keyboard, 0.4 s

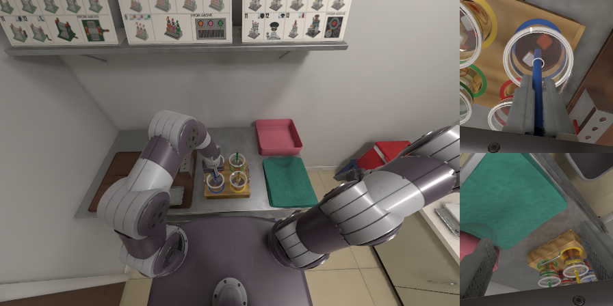R 456 620 265, -32 93 17, -49 -1 -87, 94. L -81 712 384, -2 100 8, -98 0 -17, 11. Base. Camera 927, 0 81 59, 100 0 0

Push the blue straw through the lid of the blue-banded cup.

L> f42 w1 x1
